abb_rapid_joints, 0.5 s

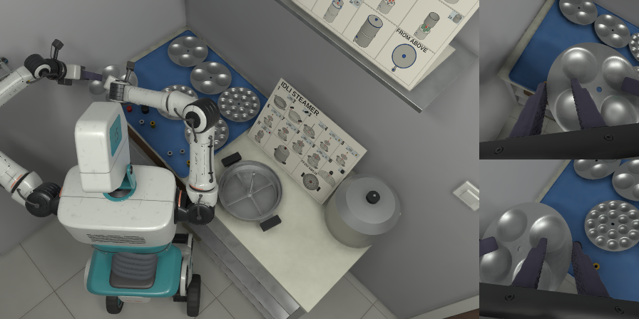R joints 148 2 -120 97 -72 56 109, 511 47 1088, 63 9 -77, -28 -90 -33, 39. L joints 132 55 -113 101 -67 59 34, 553 189 1087, 48 -41 -78, -25 -91 32, 39. Torso joints 290. Base. Camera -450 -299 2394, 47 -4 -88, 3 -100 6
T_ROB_R: MoveAbsJ [147.5,2.4,-119.7,96.5,-72.0,55.5,109.3], vmax, fine, tool0;
T_ROB_R: g_MoveTo 39.0;
T_ROB_L: MoveAbsJ [132.1,54.6,-113.1,100.9,-67.0,58.7,34.2], vmax, fine, tool0;
T_ROB_L: g_MoveTo 38.7;
Set_torso [289.6];
Set_base [0.0,0.0,0.0];

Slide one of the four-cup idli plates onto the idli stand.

T_ROB_R: MoveAbsJ [147.2,2.5,-119.3,96.4,-72.2,54.6,109.1], vmax, fine, tool0;
T_ROB_R: g_MoveTo 37.9;
T_ROB_L: MoveAbsJ [131.8,54.4,-112.6,101.1,-66.2,57.9,34.3], vmax, fine, tool0;
T_ROB_L: g_MoveTo 37.7;
Set_base [0.0,0.0,-0.9];
